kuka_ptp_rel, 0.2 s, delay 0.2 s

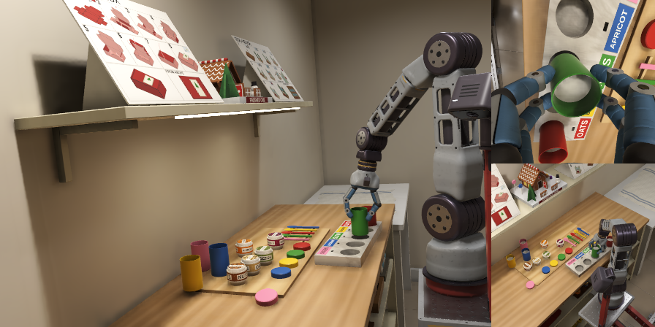R joints 40 -7 139 15 42 -62, 584 -175 107, 21 6 -98, 96 19 21, 39, tips 19 -28 147, 18 27 147, -18 28 146, -18 -28 146. Torso joints 329. Base. Camera 376 1289 467, 37 -92 -11, -93 -37 -9

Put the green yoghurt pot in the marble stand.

PTP_REL {A1 -0.03, A2 1.28, A3 1.00, A4 0.76, A5 -2.21, A6 -0.95}
GRIP(24.2)
